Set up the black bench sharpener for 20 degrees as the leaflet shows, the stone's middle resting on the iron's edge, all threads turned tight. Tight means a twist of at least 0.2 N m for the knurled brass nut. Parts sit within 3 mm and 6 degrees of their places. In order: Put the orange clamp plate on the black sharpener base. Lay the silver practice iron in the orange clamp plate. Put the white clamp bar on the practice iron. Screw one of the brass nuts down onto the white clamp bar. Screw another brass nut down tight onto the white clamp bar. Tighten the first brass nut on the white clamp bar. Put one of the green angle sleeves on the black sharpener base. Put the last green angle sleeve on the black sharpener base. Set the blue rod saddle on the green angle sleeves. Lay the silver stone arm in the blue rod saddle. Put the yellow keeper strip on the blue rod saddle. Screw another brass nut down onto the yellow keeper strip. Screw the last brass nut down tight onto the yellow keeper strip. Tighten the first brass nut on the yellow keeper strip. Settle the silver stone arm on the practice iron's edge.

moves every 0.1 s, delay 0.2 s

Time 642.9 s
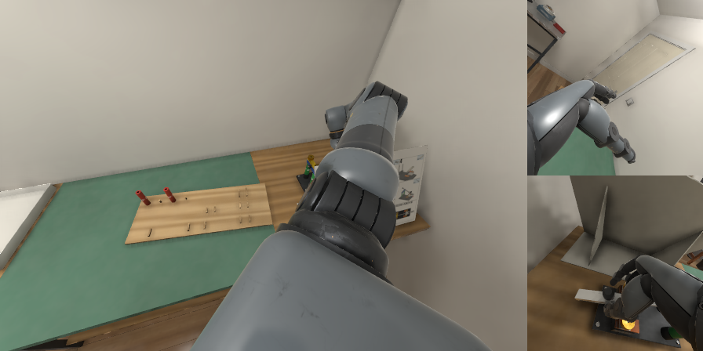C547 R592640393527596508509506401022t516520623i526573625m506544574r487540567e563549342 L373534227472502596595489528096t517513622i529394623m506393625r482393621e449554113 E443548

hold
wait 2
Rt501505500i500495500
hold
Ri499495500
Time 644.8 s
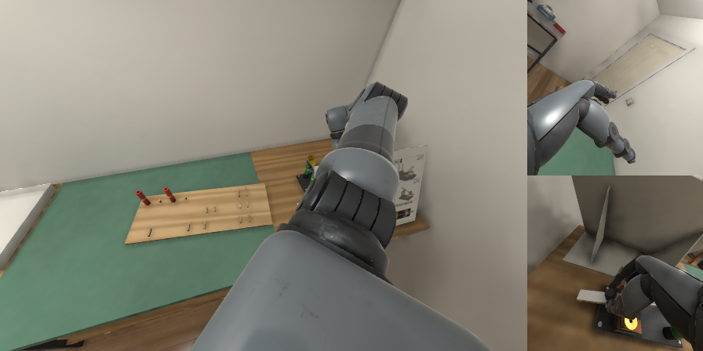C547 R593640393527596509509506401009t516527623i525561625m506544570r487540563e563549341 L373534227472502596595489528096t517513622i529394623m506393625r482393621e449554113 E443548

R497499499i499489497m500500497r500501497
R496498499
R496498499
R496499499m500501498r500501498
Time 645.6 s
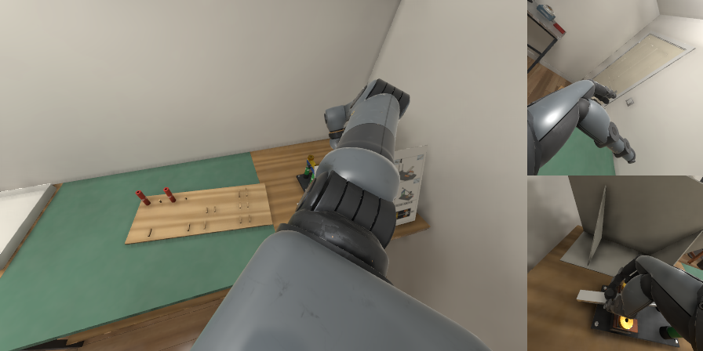C547 R591640392527596509509507401010t516527624i525562625m506545565r487542557e563547341 L373534227472502596595489528096t517513622i529394623m506393625r482393621e449554113 E443548

hold
hold
hold
R499499499
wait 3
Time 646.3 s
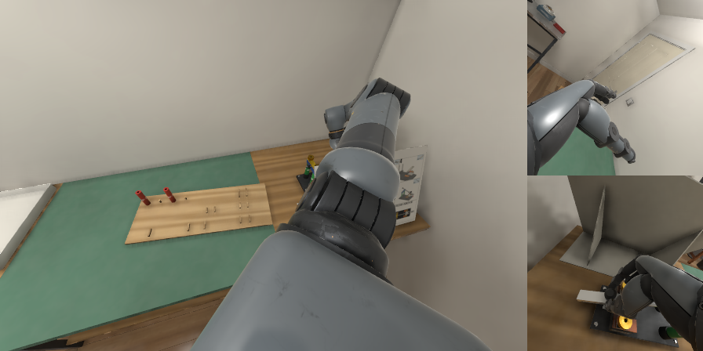C547 R591640392527596509509506401010t516527624i525562625m506545564r486542556e563547341 L373534227472502596595489528096t517513622i529394623m506393625r482393621e449554113 E443548

Rt501506499i500495499
Rt501500500i500499500
Rt500499500i500501500
Rt500498500i500501500
Rt500498500i500502500
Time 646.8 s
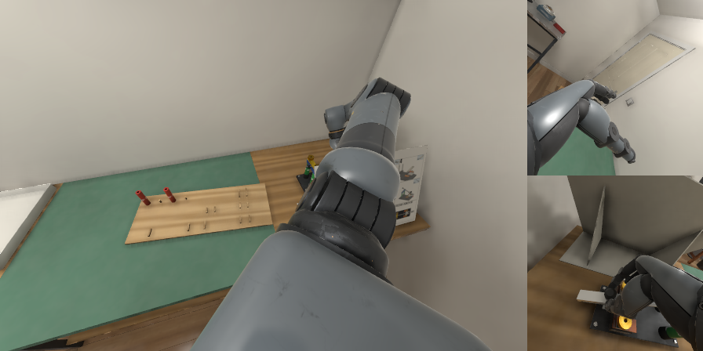C547 R591639392527596509509506401012t517526624i525563626m506545564r486542556e563547341 L373534227472502596595489528096t517513622i529394623m506393625r482393621e449554113 E443548

Rt500497500i500503500
Rt500493500i501509499m500499504r500499504
Rt500494500m500499507r500499505
Rt500497500m500499507r500499505
Rm500500506r500499506
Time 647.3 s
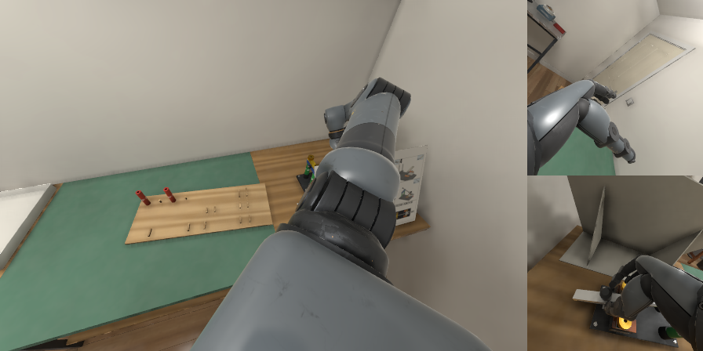C547 R591639392527596509509506401019t516521624i526569625m506544566r487542558e563547341 L373534227472502596595489528096t517513622i529394623m506393625r482393621e449554113 E443548

Rm500500504r500499505
hold
Rr500500502
Rm500500501
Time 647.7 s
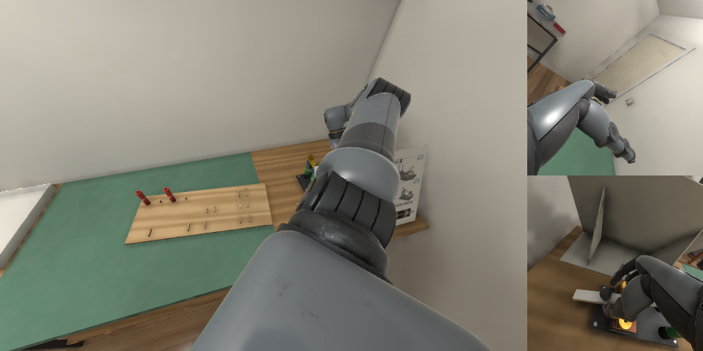C547 R591639392527596509509506401023t516520624i526573625m506544574r487540565e563547341 L373534227472502596595489528096t517513622i529394623m506393625r482393621e449554113 E443548

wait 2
R500489500
R500478500
R504477501
R507484502499499500500
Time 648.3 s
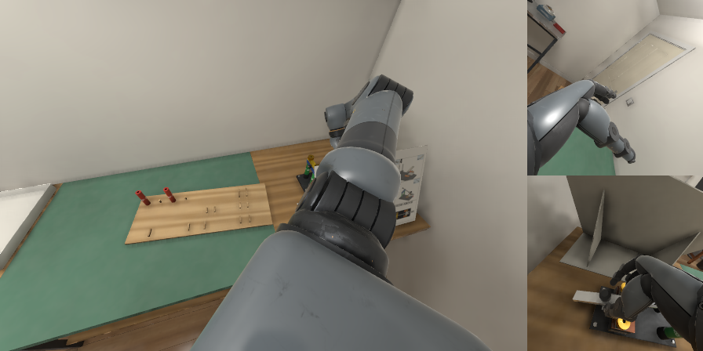C547 R591636392527596509509506401023t516520624i526573625m506544575r487540567e563545341 L373534227472502596595489528096t517513622i529394623m506393625r482393621e449554113 E443548

R505496502
R502507502
R501509501
R500505500
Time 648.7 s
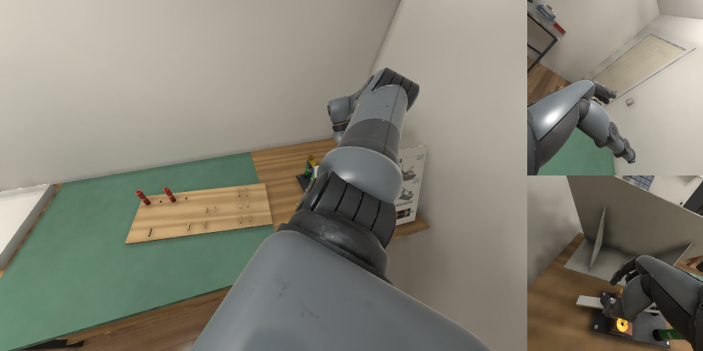C547 R592631393527596508510506401023t516520624i526573625m506544575r487540567e563542341 L373534227472502596595489528096t517513622i529394623m506393625r482393621e449554113 E443548

hold
hold
hold
hold
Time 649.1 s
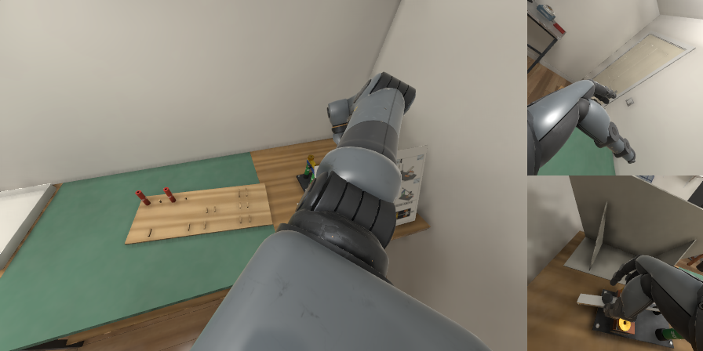C547 R593633393527596508510506401023t516520624i526573625m506544575r487540567e563544341 L373534227472502596595489528096t517513622i529394623m506393625r482393621e449554113 E443548

R500508500
R500515500501501500500
R500515500
R501511500
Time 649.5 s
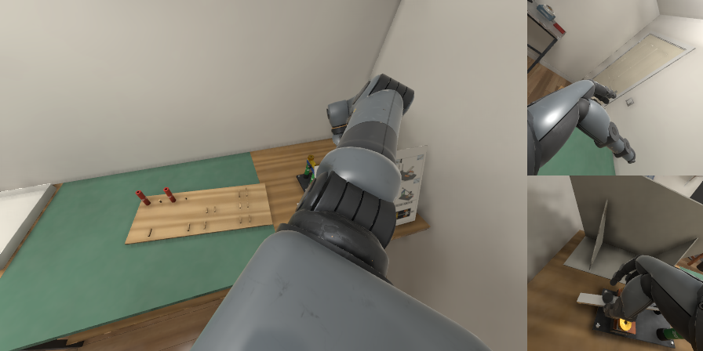C547 R593636393527596508509506401023t516520624i526573625m506544575r487540567e563545341 L373534227472502596595489528096t517513622i529394623m506393625r482393621e449554113 E443548

R501507500
R500503500
hold
hold
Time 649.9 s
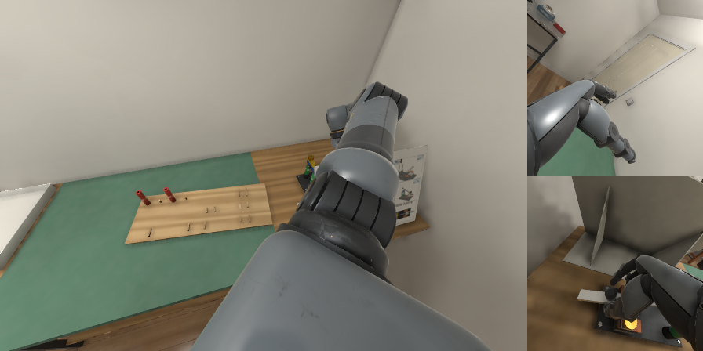C547 R593640393527596508509506401023t516520624i526573625m506544575r487540567e563549341 L373534227472502596595489528096t517513622i529394623m506393625r482393621e449554113 E443548

R500501500
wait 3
Rt501506500i500496500
hold
Rt500505500i499496500
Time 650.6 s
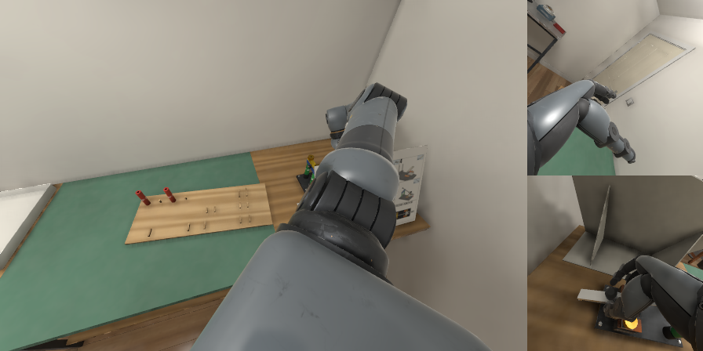C547 R593640393527596509509506401023t516520624i526573625m506544575r487540567e563549342 L373534227472502596595489528096t517513622i529394623m506393625r482393621e449554113 E443548

Rt500505500i500496500
Rt500504500i500496500
Rt500504500i500496500
Rt500505500i500496500
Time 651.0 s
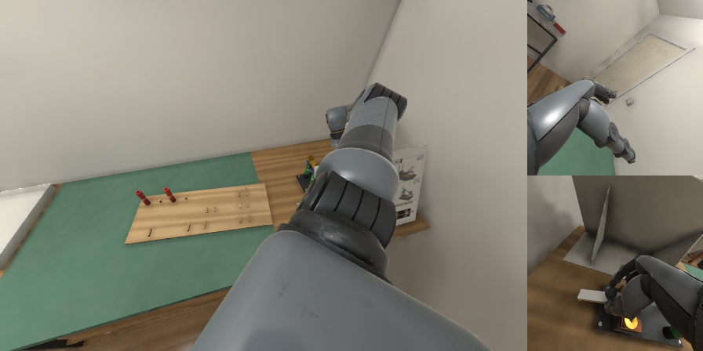C547 R593640393527596509509506401014t517526624i525568625m506544575r487540567e563549342 L373534227472502596595489528096t517513622i529394623m506393625r482393621e449554113 E443548

Rt500499500i500498500
Rt500504499i500497499m500500499
Rt501508498i500493498m500500497r500500497
Rt501512497i499491497
Rm500500497r500500497
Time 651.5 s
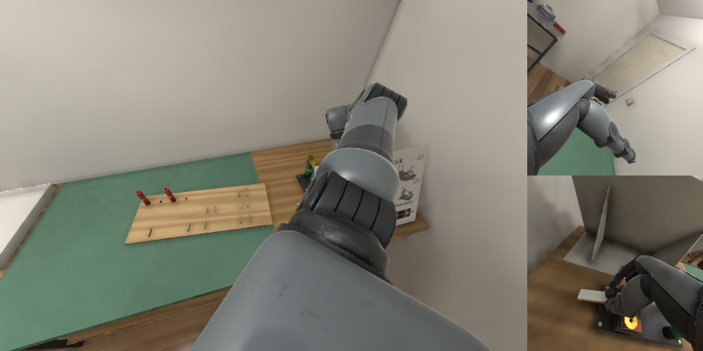C547 R593640393527596509509506401010t517528624i525565625m506544574r487540567e563549342 L373534227472502596595489528096t517513622i529394623m506393625r482393621e449554113 E443548

Ri499490497m500500497r500500497
Rm500500497r500500497
Rm500500497r500500497
Rm500500497r500500497
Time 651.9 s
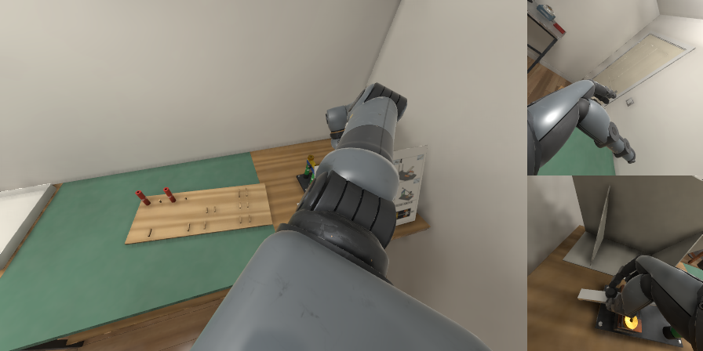C547 R593640393527596509509506401008t516530624i525564625m506544570r487540562e563549341 L373534227472502596595489528096t517513622i529394623m506393625r482393621e449554113 E443548

hold
R499499499m500500497r500501497
R497498499
R495498499
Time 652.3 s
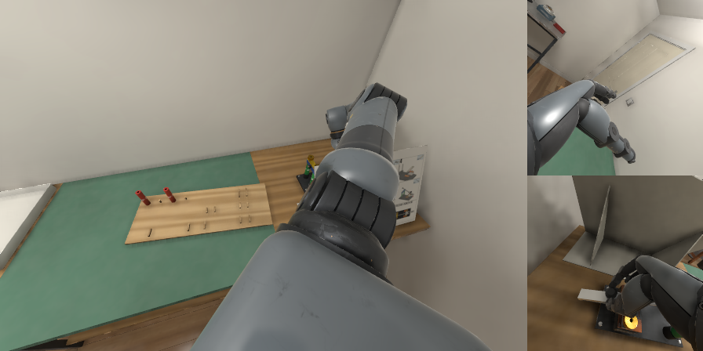C547 R593640393527596509509506401008t516530624i525564625m506544567r487540559e563549341 L373534227472502596595489528096t517513622i529394623m506393625r482393621e449554113 E443548

R495498499m500501498r500501499
R497498500
R498499500
hold
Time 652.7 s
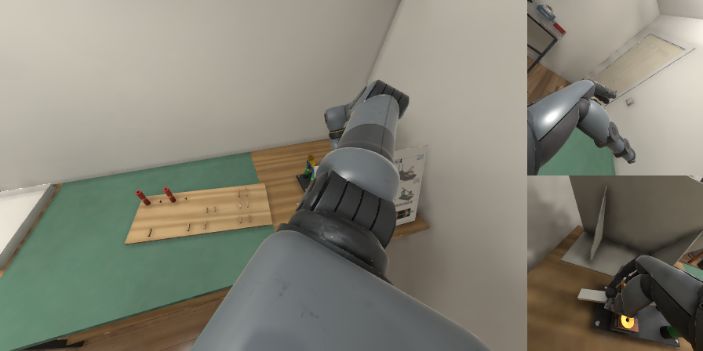C547 R591640393527596509509507401008t516530624i525564625m506544564r487542557e563548341 L373534227472502596595489528096t517513622i529394623m506393625r482393621e449554113 E443548

R499499500
hold
hold
hold
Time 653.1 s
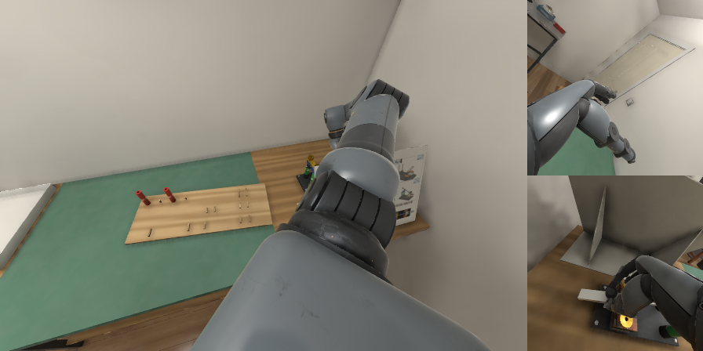C547 R591640393527596509509506401008t516530624i525564625m506545564r487542557e563548341 L373534227472502596595489528096t517513622i529394623m506393625r482393621e449554113 E443548

hold
hold
hold
Rt503510497r500501500
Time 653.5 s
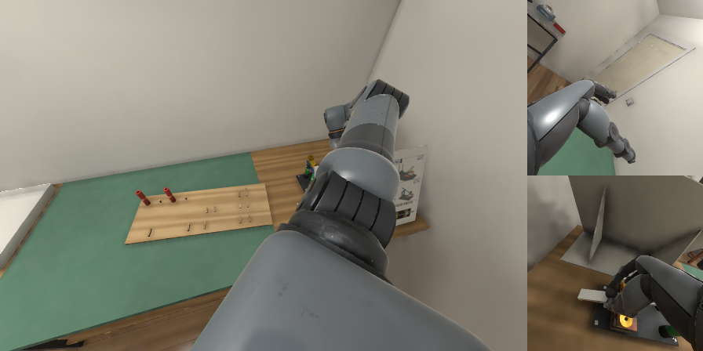C547 R591640393527596509509506401008t516530624i525564625m506545564r487542557e563548341 L373534227472502596595489528096t517513622i529394623m506393625r482393621e449554113 E443548

hold
hold
Rt502508498i499492498
Rt501503499i500497499
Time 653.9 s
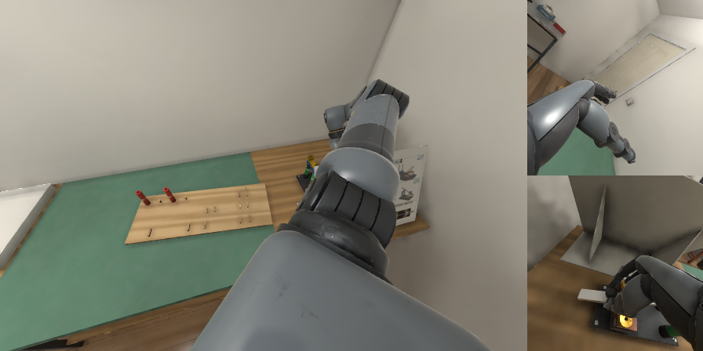C547 R591640393527596509509506401008t517530623i525564625m506545564r486543557e563548341 L373534227472502596595489528096t517513622i529394623m506393625r482393621e449554113 E443548

Rt500499500i500501500
Rt500499500i500501500
Rt500498500i500502500
Rt500498500i500502500
Rt500494500i500505500m500500501r500499501
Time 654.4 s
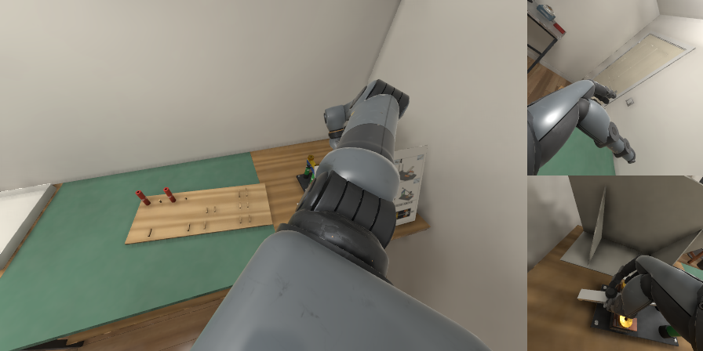C547 R591640393527596509509506401011t516528623i525566625m506545564r486543557e563548341 L373534227472502596595489528096t517513622i529394623m506393625r482393621e449554113 E443548

Rt500492500i500506500m500499505r500499505
Rm500498507r500497507
Rm500499507r500498507
Rm500500506r500499505
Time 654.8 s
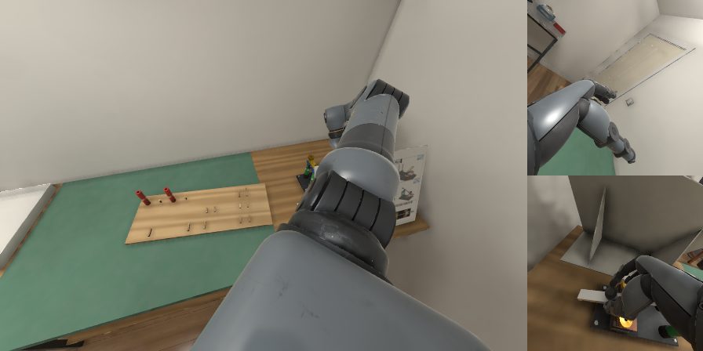C547 R591639393527596509509506401018t516523623i526571625m506544565r487542558e563548341 L373534227472502596595489528096t517513622i529394623m506393625r482393621e449554113 E443548

Rr500500503
Rm500501503
Rr500500501
Rm500500501
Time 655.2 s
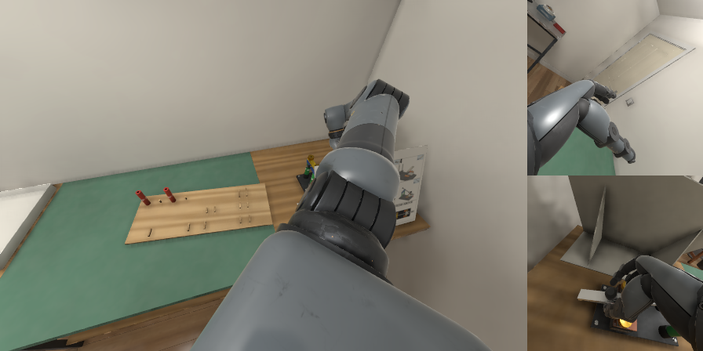C547 R591639393527596509509506401022t516519623i526573625m506543573r487540566e563548341 L373534227472502596595489528096t517513622i529394623m506393625r482393621e449554113 E443548

R500499499t500498500i500503500
R500491499t501492500i501508500
R500481499t501489500i501511500
R498471496i501508500
R495464492
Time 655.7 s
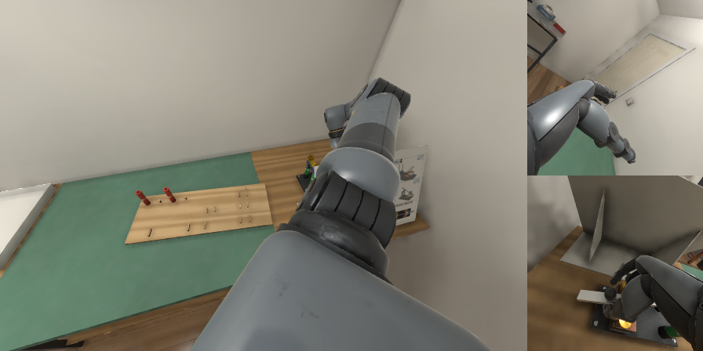C547 R591638393527596509509506401026t516517623i526576625m506544575r487540566e563546341 L373534227472502596595489528096t517513622i529394623m506393625r482393621e449554113 E443548

R491459484
R487460476
R485466472e502459478
R485474472
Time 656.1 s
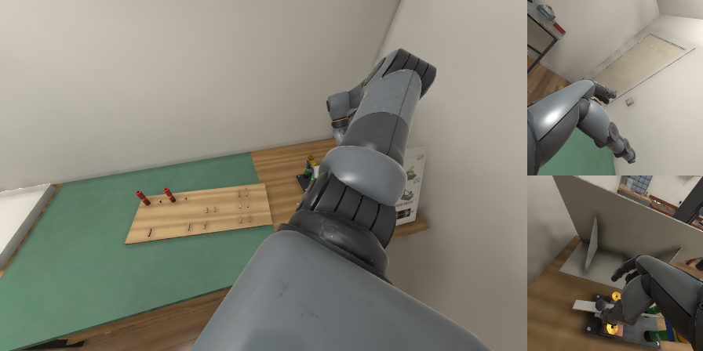C547 R588623389527596509509507401039t517508623i527584625m506544575r487540567e564531337 L373534227472502596595489528096t517513622i529394623m506393625r482393621e449554113 E443548

R487483477
R491489483
R495495492
R498498498
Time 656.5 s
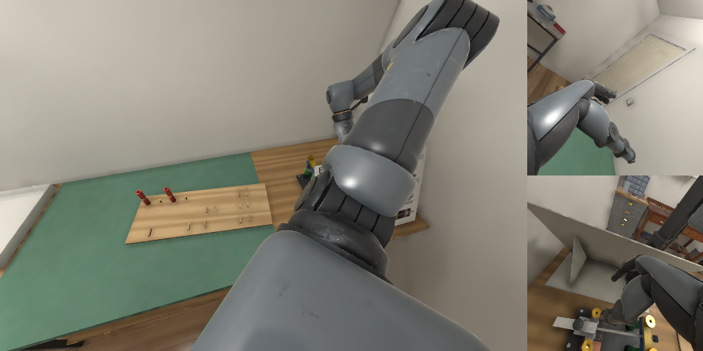C547 R582611378527596510509507401039t517508623i527584625m506544575r487540567e564515328 L373534227472502596595489528096t517513622i529394623m506393625r482393621e449554113 E443548

R500500500
hold
hold
hold
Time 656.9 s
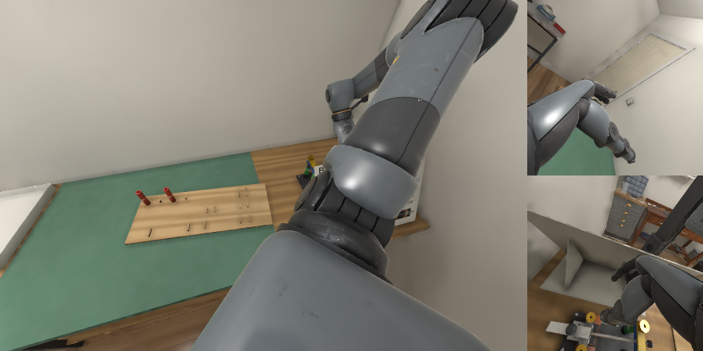C547 R581609375527596509509507401039t517508623i527584625m506544575r487540567e564513326 L373534227472502596595489528096t517513622i529394623m506393625r482393621e449554113 E443548

hold
hold
hold
hold
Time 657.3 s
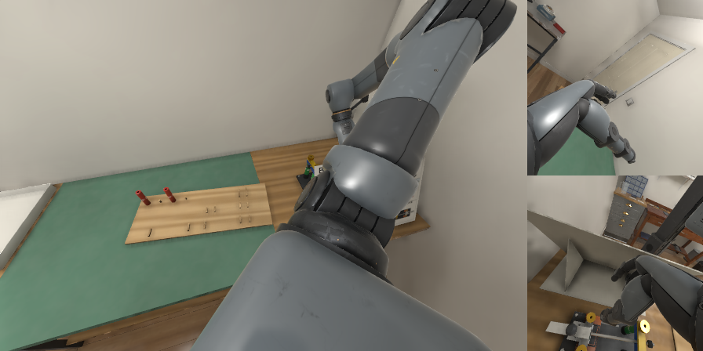C547 R581610375527596509509507401039t517508623i527584625m506544575r487540567e564513326 L373534227472502596595489528096t517513622i529394623m506393625r482393621e449554113 E443548

hold
hold
hold
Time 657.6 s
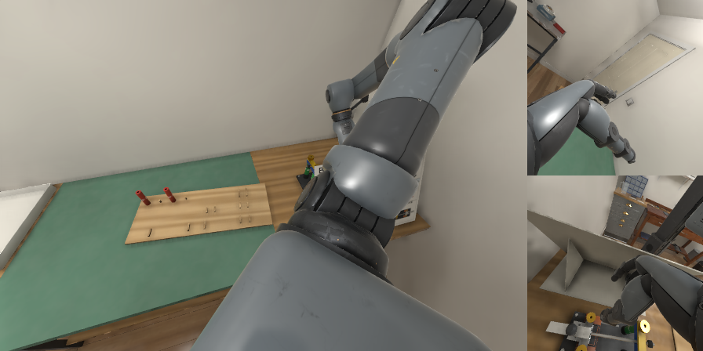C547 R581610375527596509509507401039t517508623i527584625m506544575r487540567e564513326 L373534227472502596595489528096t517513622i529394623m506393625r482393621e449554113 E443548

hold
hold
hold
hold
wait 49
done
